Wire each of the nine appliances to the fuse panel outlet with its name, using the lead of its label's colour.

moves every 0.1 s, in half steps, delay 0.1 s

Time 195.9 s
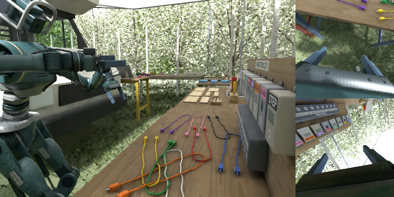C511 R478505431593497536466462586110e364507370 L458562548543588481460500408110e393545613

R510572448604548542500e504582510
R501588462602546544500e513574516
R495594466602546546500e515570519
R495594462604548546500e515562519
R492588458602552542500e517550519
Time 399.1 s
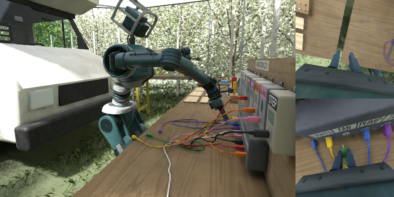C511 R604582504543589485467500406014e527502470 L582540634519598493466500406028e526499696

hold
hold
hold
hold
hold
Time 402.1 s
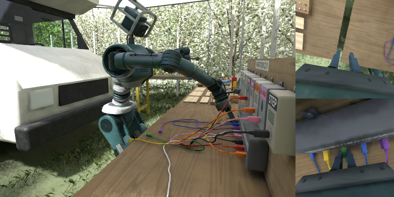C511 R612582497545588483465500406014e528504472 L581539634520598493466500406028e526499696

R524502489504500508500
hold
hold
hold
R508504496
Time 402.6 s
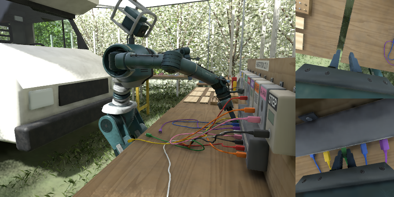C511 R612582497539591485466500406014e529505473 L581539634520598493466500406028e526499696

R498502500
R496502500
hold
hold
hold
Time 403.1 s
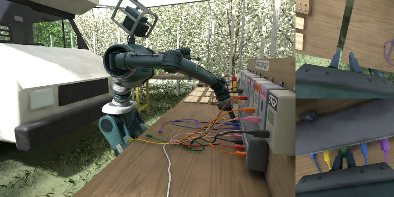C511 R612582497542590485466500406014e528504471 L582540634519598493466500406028e526499696

R498500500500500502514
hold
R500500500
hold
hold
hold
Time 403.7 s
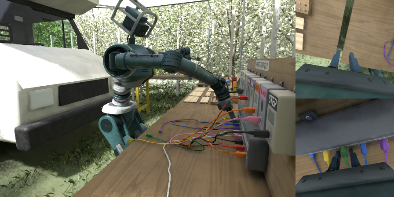C511 R612582497541590485466500406028e528504472 L581540634519598493466500406028e526499696

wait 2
R486482505e494478492 L509506482500498498500e500502500
R472458511e487460482 L518514457498498496500e545532482
R462430513e479448475 L529522433498498494500e577556469
R457414516e473444473 L539526416498496490500e588562451
R460400514502500504500e473442477 L542526408498494488500
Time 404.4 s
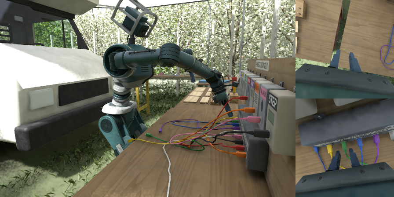C511 R606571499541590485466500406028e525497468 L587543623523597492468500405028e535505693

R460400510502500506500e471442481 L542530406496494488500
R450406498502500508500 L542530408496496488500
R435418483502500508500 L542530408496496488500
R421444467502500506500 L540528408496496488500
R410464455502500506500 L540528406498496488500
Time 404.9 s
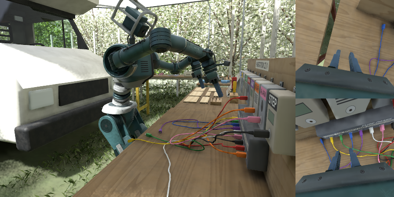C511 R591547498537592487466500406028e515483460 L598551598533594490472500404028e557519674

R406480448502500508500 L542528406498496488500
R404490446502500508500e410496449 L542528408496494488500
R404496446502500508500 L541530410496494488500
R404496444502500508500 L542528408496496488500
R404498444504500508500 L542528408498496488500
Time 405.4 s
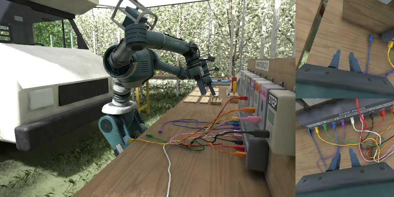C511 R566543484531594489466500406028e492481446 L610559573543589490477500403028e568529651

R404496444502500508500 L542530408498496488500
R404496444502500508500 L543528410498496488500e513506417
R404494444502500508500 L545530410496496488500
R404496444502500508500 L543530410496496488500
R406496444502500508500 L541536412498496488500
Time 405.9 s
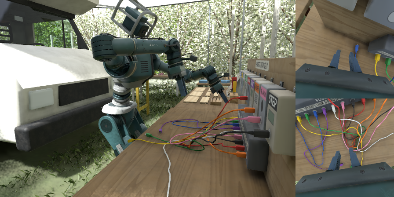C511 R539541469525596491466501406028e462491438 L622567548553584490481500402028e573532627

R410496445502500508500 L537542422498496490500
R416496451 L532546437498496490500
R436498462500500504500 L521544463498496492500
R457498474500500504500 L509538486
R479498487 L506522500498500498500
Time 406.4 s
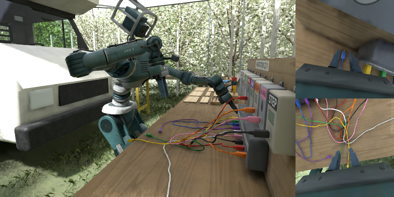C511 R519540456521598493466501406028e437505442 L629578531560579491485500401028e570534607

L502508502
hold
hold
hold
L500536500
L498568498e488520490
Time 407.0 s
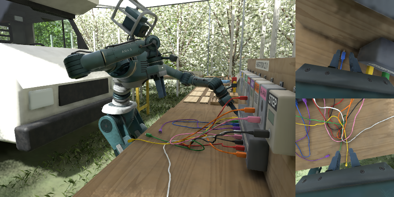C511 R517540455520598493466500406028e435507442 L630580531561579490485500401028e569536606

L496570496
L498548496
L498528500500502500500
hold
hold
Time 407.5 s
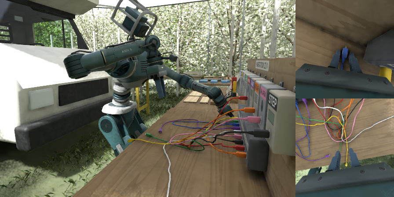C511 R517540455520598493466500406028e435507442 L629593531561579490484500401028e566540604

L500506502500500502472
hold
hold
hold
hold
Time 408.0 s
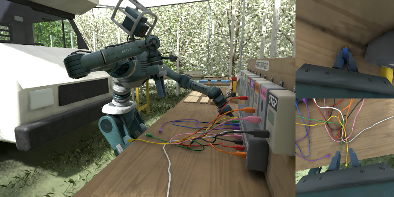C511 R517540456520598493466500406028e435507442 L629593531561579491484500401014e566540605

hold
L496486506
L491464518
R500500500 L484444547500504500500
L475436569500508498500
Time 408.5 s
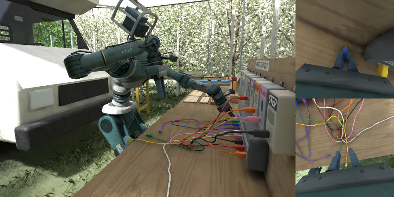C511 R517540455520598493466500406028e435507442 L628588534560579490483500401014e567540608

L475428579500510498500e518478601
L479422575500510500500e514470594
L485414567500510500500e511464580
L490408562502508500500e509460570
L498404556502508500500e506458558
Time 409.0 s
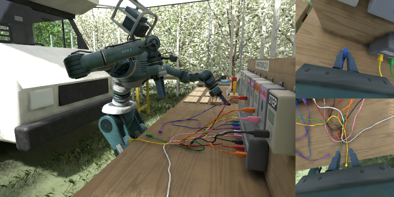C511 R517540455520598493466501406028e435507442 L622564555560578483474500403014e572532636

L504402550500510500500e506454550
L519406535500510500500
L533420523500508500500
L536452505500506500500
L532484493
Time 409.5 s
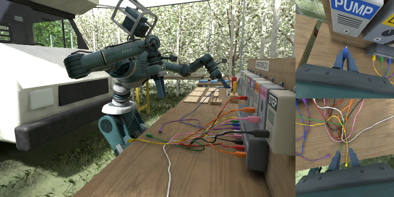C511 R517540455520598493466500406028e435507442 L626543563559578479467500406014e573523644

L520498489
hold
hold
hold
hold
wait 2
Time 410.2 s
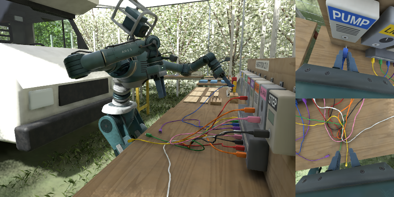C511 R517540455520598493466500406028e435507442 L630543562559578479466500406014e574521642

L500502498
hold
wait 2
L508496502
L514494503500500498500
L518494503
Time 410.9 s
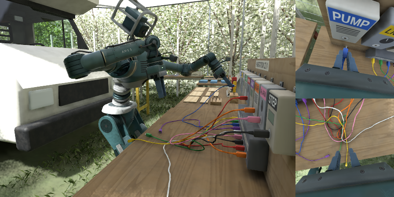C511 R517540455520598493466500406028e435507442 L631542562559578479466500406014e574521641

L520494501
L520496499
L518502497
L516504495500500498500
L516504493
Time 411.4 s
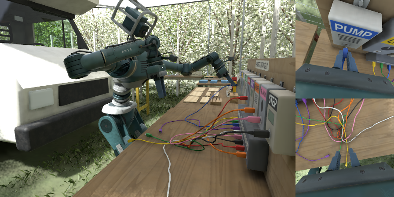C511 R517540455520598493466500406028e435507442 L636542562560577479466500406014e574521640

L514506493
L512504496
L510504496
hold
hold
L514504495498500496500
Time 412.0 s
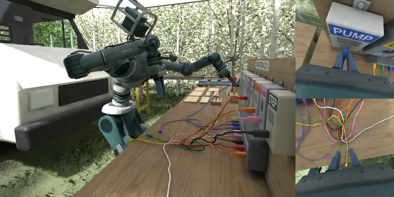C511 R517540456520598493466500406028e435507442 L638542561560577479466500406014e575521638

L520504493496500490500
L520506493496500488500
L518506493496500490500
L520504493498500496500
L520504493500500502500
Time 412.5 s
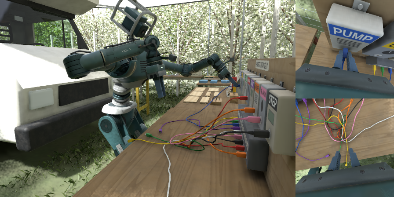C511 R516540456520598493466500406028e435507442 L639543561563574478466501406014e574522639

L520502493500500506500
L520502493502500508500
L520502493500500504500
hold
hold
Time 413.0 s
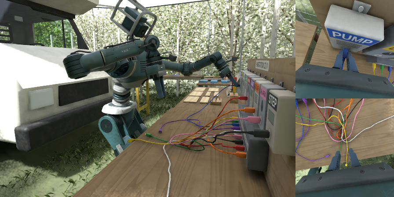C511 R516540456520598493466500406028e435507442 L639542561558579480466500406014e575520636

L508502498
L498502502e498496512
L496502502
hold
hold
hold
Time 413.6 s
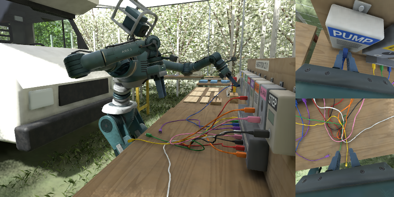C511 R517540455520598493466500406028e435506442 L639542561559578478466500406014e575520638

L498500500502500502514
hold
L500500500
hold
L500500500
hold
